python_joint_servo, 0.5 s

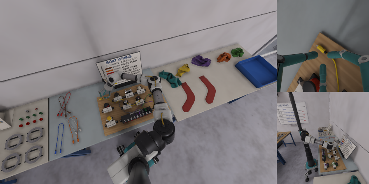R joints 70 37 -88 69 -74 51 -54, 652 -41 59, 15 53 -83, -23 -80 -55, 24, tips 0 -19 200, 16 9 200, -15 9 199. Torso joints 450. Base. Camera 33 -44 1104, 38 -27 -89, -59 -81 0
arm.servo_j([1.224, 0.645, -1.543, 1.206, -1.297, 0.890, -0.937])
arm.gripper.move(0.024)
arm.move_thumb(0.000, -0.019, 0.200)
arm.move_index(0.016, 0.009, 0.200)
arm.move_middle(-0.015, 0.009, 0.199)
torso.move(0.450)
base.move(0.000, 0.000, 0.000)

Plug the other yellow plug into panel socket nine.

arm.servo_j([1.008, 0.613, -1.416, 1.116, -1.146, 0.735, -1.195])
arm.move_index(0.015, 0.009, 0.200)
arm.move_middle(-0.016, 0.009, 0.199)
